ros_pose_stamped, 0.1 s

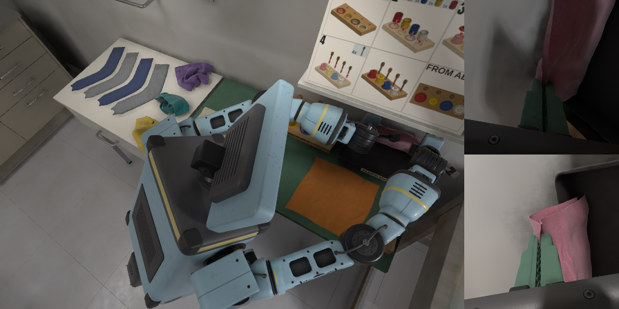R 843 -115 920, 66 42 -62, -52 -34 -78, 2. L 745 38 924, 67 42 -61, -51 -32 -79, 2. Base. Camera 148 -361 1813, 9 51 -85, 90 -41 -15
right_pose: {position: {x: 0.8427, y: -0.1152, z: 0.9195}, orientation: {x: -0.790, y: 0.432, z: -0.211, w: 0.380}}
right_gripper: {position: 0.0019}
left_pose: {position: {x: 0.7448, y: 0.0378, z: 0.9242}, orientation: {x: -0.786, y: 0.433, z: -0.213, w: 0.388}}
left_gripper: {position: 0.0020}
base: {forward: 0.0000, left: 0.0000, turn_left: 0.000}

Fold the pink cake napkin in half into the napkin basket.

right_pose: {position: {x: 0.8305, y: -0.1234, z: 0.9065}, orientation: {x: -0.800, y: 0.442, z: -0.200, w: 0.353}}
right_gripper: {position: 0.0000}
left_pose: {position: {x: 0.7318, y: 0.0290, z: 0.9105}, orientation: {x: -0.795, y: 0.442, z: -0.202, w: 0.363}}
left_gripper: {position: 0.0036}
base: {forward: -0.0002, left: 0.0001, turn_left: 0.000}
